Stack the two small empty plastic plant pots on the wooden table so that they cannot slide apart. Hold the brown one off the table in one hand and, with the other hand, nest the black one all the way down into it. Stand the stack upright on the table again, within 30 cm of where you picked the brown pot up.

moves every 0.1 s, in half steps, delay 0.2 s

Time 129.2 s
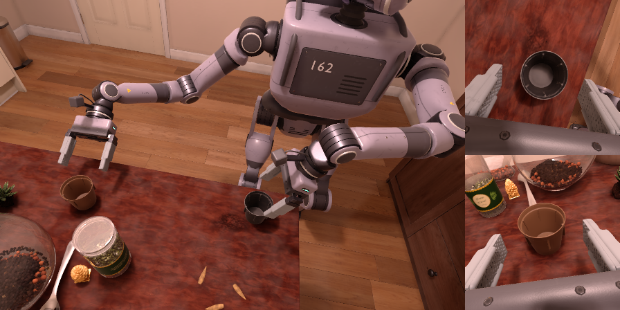C549 R415639353490538408401500510094e471643448 L531634335454589499498500600094e626592355

R500538453 L494540511
R499548449 L494544505
R499548455 L494542503
R497542462 L494538500
R498534469 L496532501
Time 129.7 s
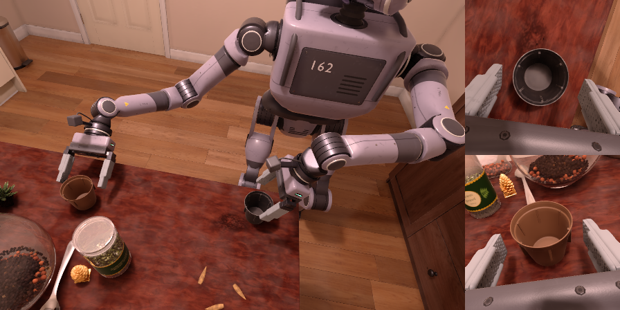C549 R414648343491538408401500510094e472643442 L530643336454589500499500600094e626596355

R499526476 L497526500
R498516486500500500500 L499516499
hold
hold
R500500500500500500472 L500500500500500500472
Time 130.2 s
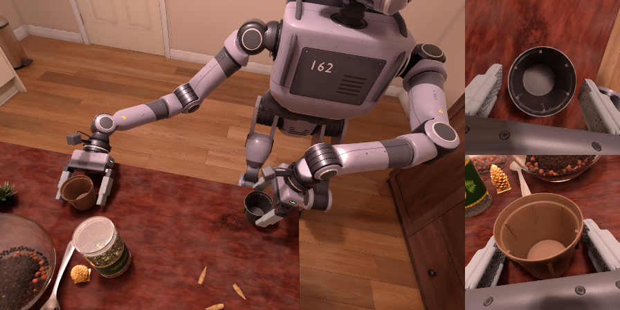C549 R414655337491538408400500510094e472642435 L529649336454589500499500600094e625600356

L500500500
hold
hold
hold
hold
hold
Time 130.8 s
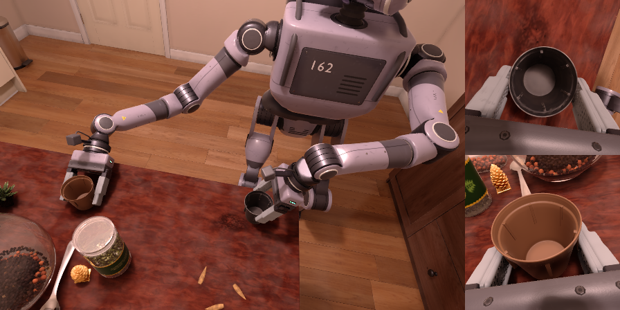C549 R414655337491538408400500510073e472642435 L529649337454589500499500600074e625600356

R500500500500500500490 L500500500500500500490
hold
hold
hold
hold
hold
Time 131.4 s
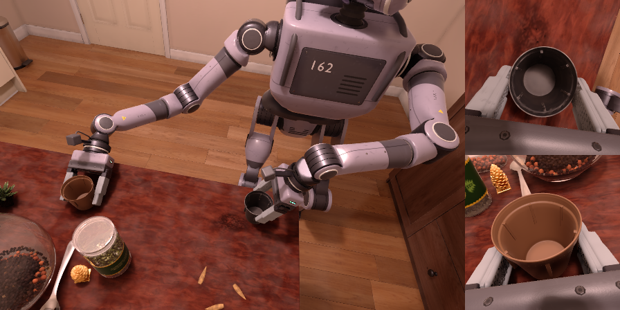C549 R414655337491538408400500510072e472642435 L529649337454589500499500600074e625600356

R513470499500492500500e496494498 L500488500
R528442498500482500500e489488500 L500478500
R558434498500476500500 L501468499
R589446496500472500500 L501464499
R608460496500470500500 L500458497
R613472496499470499500e515516510 L499456499
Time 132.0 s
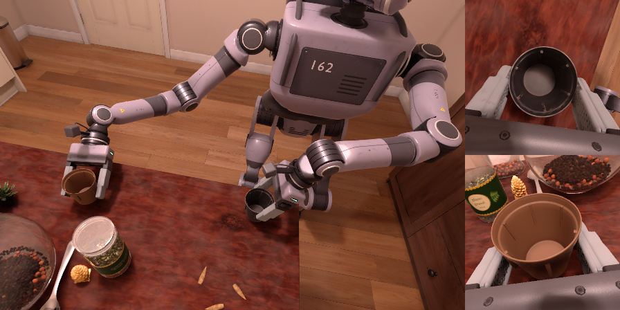C549 R420646336501538407400500499072e471641435 L529646336454589500499500600074e625598356

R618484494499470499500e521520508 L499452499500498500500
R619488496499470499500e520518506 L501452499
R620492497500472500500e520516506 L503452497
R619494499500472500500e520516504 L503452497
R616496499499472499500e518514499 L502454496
